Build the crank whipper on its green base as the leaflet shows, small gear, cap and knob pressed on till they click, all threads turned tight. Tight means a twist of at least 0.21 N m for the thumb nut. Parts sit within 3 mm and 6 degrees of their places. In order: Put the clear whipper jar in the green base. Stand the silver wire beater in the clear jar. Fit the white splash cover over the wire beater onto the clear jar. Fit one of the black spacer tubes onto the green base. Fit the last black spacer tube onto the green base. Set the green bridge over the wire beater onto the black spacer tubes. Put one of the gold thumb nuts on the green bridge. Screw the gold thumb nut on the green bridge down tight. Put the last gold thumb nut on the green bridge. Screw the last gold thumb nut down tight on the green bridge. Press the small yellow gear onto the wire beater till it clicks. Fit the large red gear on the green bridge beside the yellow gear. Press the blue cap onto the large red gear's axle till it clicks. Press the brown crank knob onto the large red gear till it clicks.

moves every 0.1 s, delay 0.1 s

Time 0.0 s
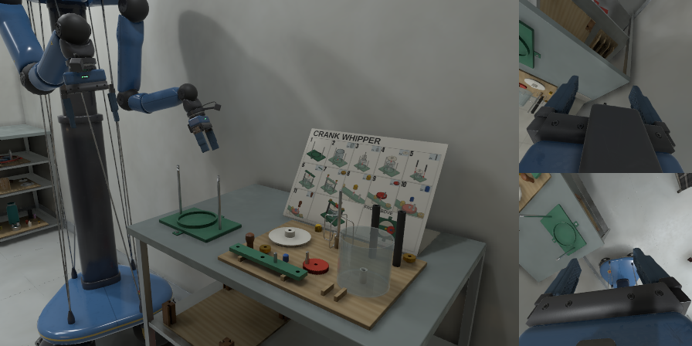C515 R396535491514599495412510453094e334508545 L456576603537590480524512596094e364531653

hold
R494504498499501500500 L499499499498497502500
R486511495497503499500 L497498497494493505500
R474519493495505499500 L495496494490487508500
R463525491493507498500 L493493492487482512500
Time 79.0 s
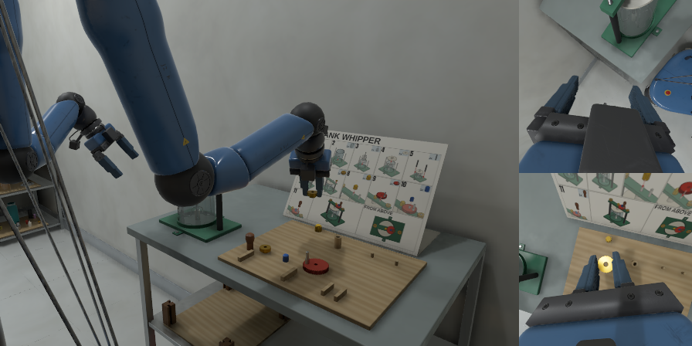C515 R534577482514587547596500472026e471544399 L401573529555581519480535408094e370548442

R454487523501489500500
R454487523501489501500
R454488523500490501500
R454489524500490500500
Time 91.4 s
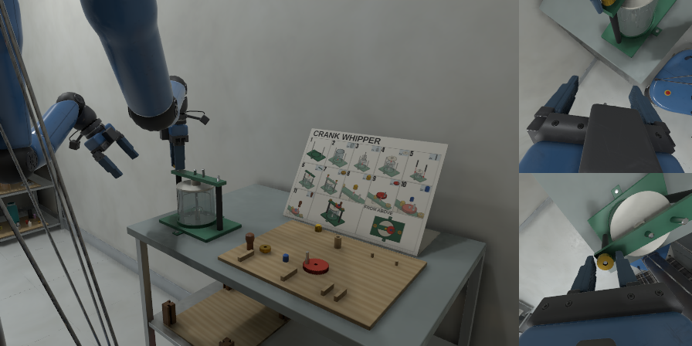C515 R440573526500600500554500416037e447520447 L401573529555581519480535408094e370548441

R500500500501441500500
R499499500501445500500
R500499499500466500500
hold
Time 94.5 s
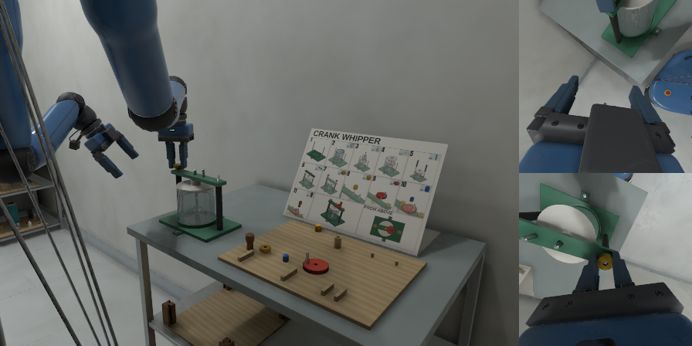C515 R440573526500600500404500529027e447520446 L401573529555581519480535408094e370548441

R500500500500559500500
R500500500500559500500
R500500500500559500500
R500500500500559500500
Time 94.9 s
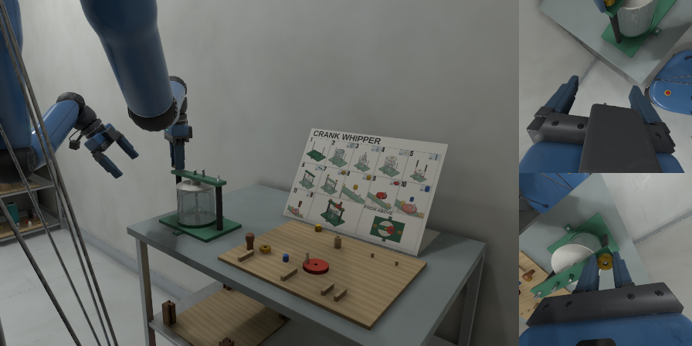C515 R440573526500600500462500593027e447520446 L401573529555581519480535408094e370548441

R500500500500558500500
R500500500500559500500
R500500500500559500500
R500500500500559500500
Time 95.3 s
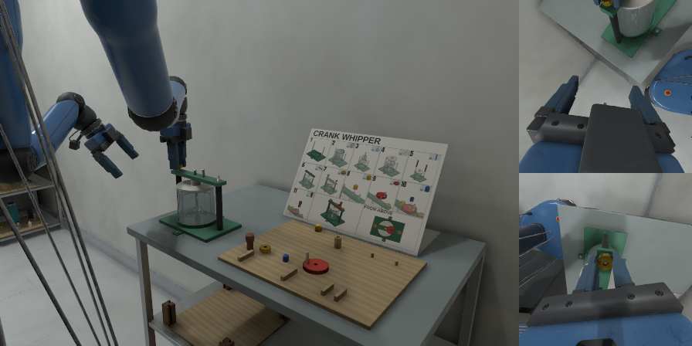C515 R440573526500600500549500587027e447520446 L401573529555581519480535408094e370548441

R500500500500555500500
R500500500500534500500
R500500500500511500500
hold
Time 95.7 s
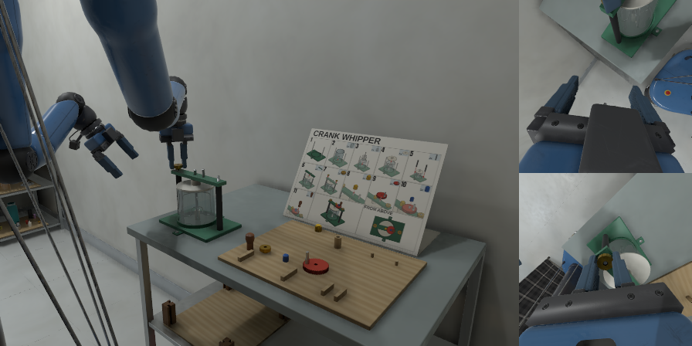C515 R440573526500600500595500532027e447520446 L401573529555581519480535408094e370548441

hold
R500500500500500500510
hold
hold
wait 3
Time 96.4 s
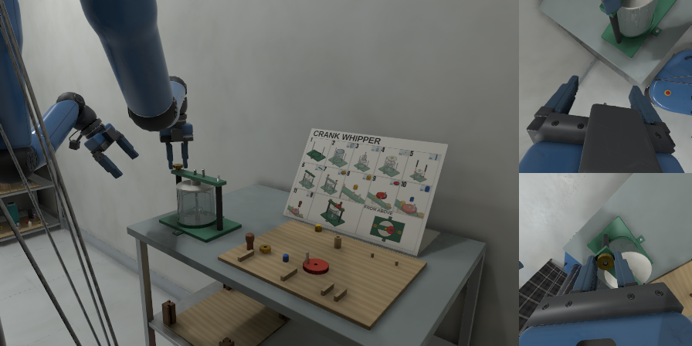C515 R440573526500600500595500531037e447520446 L401573529555581519480535408094e370548441

R500499500500487500500
R500499500500463500500
R500499499500447500500
R500500499500442500500
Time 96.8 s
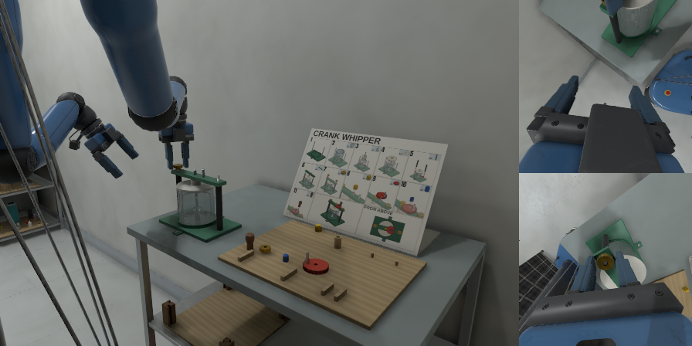C515 R440573526500600500584500554037e447520447 L401573529555581519480535408094e370548441

R500500500500441500500
R500500500500441500500
R500500500500441500500
R500500500500442500500
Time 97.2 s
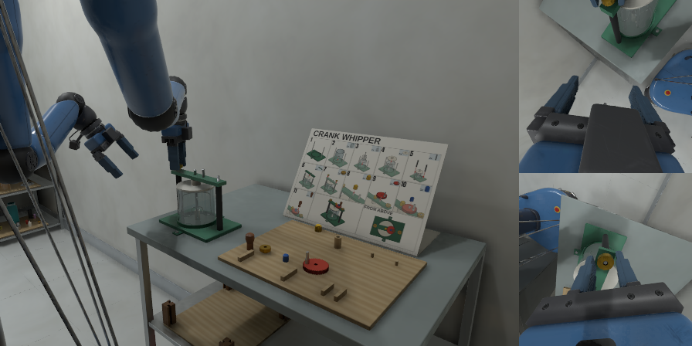C515 R440573526500600500510500599037e447520446 L401573529555581519480535408094e370548441

R500499500500442500500
R500499500500441500500
R500500499499441500500
R500500499499441500500
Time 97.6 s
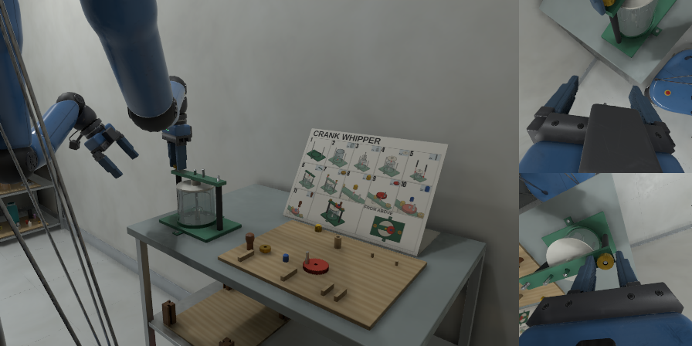C515 R440573526500600500429500570037e447521446 L401573529555581519480535408094e370548441

R500500500500441500500
R500500500500442501500
R500500500500442500500
R500499500500441500500
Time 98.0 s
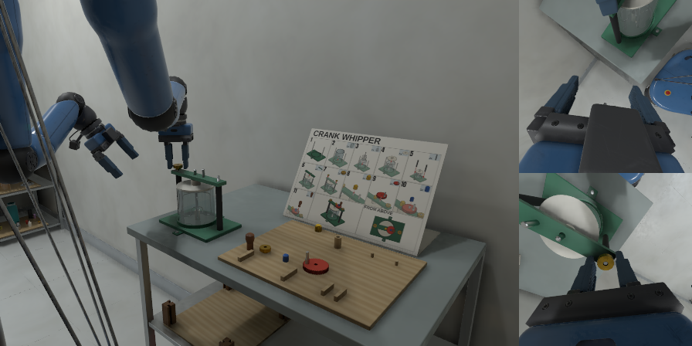C515 R440573526500600500401500488037e447520446 L401573529555581519480535408094e370548441

R500499500500441500500
R500500500500441500500
R500500500500442500500
R500500500500442500500
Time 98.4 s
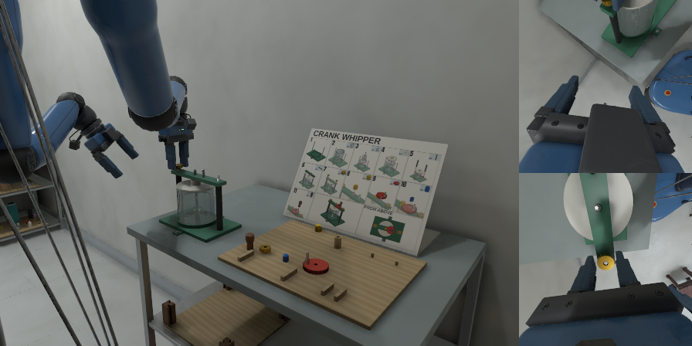C515 R440573526500600500447500415037e447520447 L401573529555581519480535408094e370548441

R500499500500441500500
R500499499500441500500
R500500500500442500500
R500500500500442500500
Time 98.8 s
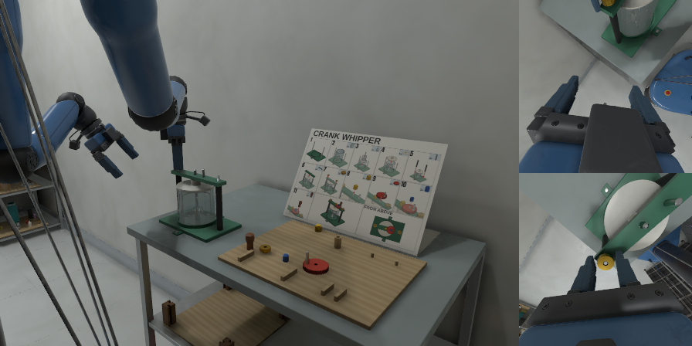C515 R440573526500600500534500406037e447520447 L401573529555581519480535408094e370548441

R500499500500441501500
R500500499500441501500
R500500500500455500500
R500500500500478500500
